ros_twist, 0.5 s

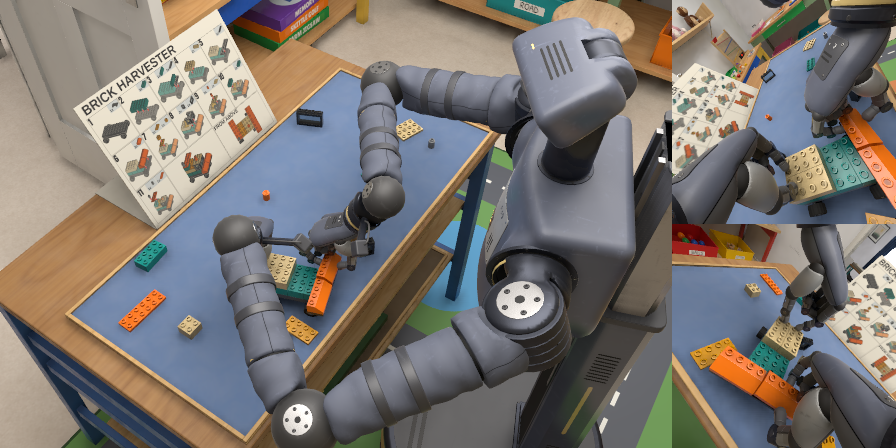R 405 7 802, -7 3 -100, 100 -1 -7, 16, tips 18 26 107, 17 68 108, 6 45 63, -10 43 56, -22 42 51. L 522 51 838, 1 0 -100, -18 98 0, 7, tips 16 -31 124, 15 -63 125, 7 -44 74, -10 -41 66, -21 -39 59. Base. Camera 191 772 1859, 17 -63 -76, -97 -25 0

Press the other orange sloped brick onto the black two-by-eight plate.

right_twist: {linear: {x: 0.001, y: 0.000, z: -0.003}, angular: {x: 0.00, y: 0.00, z: 0.00}}
right_gripper: {position: 0.000}
right_thumb: {thumb_x: 0.000, thumb_y: 0.000, thumb_z: 0.000}
right_index: {index_x: 0.000, index_y: 0.000, index_z: 0.000}
right_middle: {middle_x: 0.000, middle_y: 0.000, middle_z: 0.000}
right_ring: {ring_x: 0.000, ring_y: 0.000, ring_z: 0.000}
right_little: {little_x: 0.000, little_y: 0.000, little_z: 0.000}
left_twist: {linear: {x: 0.000, y: 0.000, z: 0.000}, angular: {x: 0.00, y: 0.00, z: 0.00}}
left_gripper: {position: 0.009}
left_thumb: {thumb_x: 0.000, thumb_y: 0.000, thumb_z: 0.000}
left_index: {index_x: 0.000, index_y: 0.000, index_z: 0.000}
left_middle: {middle_x: 0.000, middle_y: 0.000, middle_z: 0.000}
left_ring: {ring_x: 0.000, ring_y: 0.000, ring_z: 0.000}
left_little: {little_x: 0.000, little_y: 0.000, little_z: 0.000}
cmd_vel: {linear: {x: 0.000, y: 0.000}, angular: {z: 0.000}}
